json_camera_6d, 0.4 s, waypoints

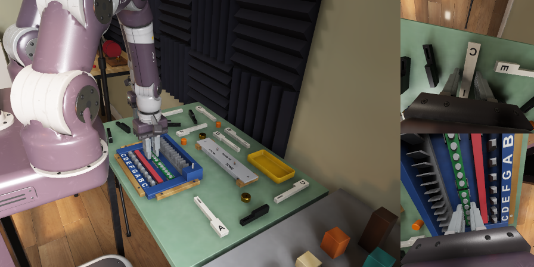R -155 62 914, -4 86 50, -84 25 -49, 17. L -220 -48 1101, -5 86 50, 84 -24 49, 36. Base. Camera 541, 5 -86 -50
{"right": {"position": [-0.155, 0.062, 0.914], "rotation": [0.547, 0.441, -0.712, -0.836, 0.246, -0.490], "gripper": 0.017}, "left": {"position": [-0.220, -0.048, 1.101], "rotation": [-0.540, -0.445, 0.715, 0.841, -0.236, 0.488], "gripper": 0.036}, "base": [0.000, 0.000, 0.000]}

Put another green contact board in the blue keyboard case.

{"right": {"position": [-0.155, 0.063, 0.915], "rotation": [0.546, 0.442, -0.711, -0.836, 0.244, -0.491], "gripper": 0.032}, "left": {"position": [-0.219, -0.047, 1.102], "rotation": [-0.539, -0.446, 0.714, 0.841, -0.237, 0.487], "gripper": 0.017}, "base": [0.000, 0.000, 0.000]}
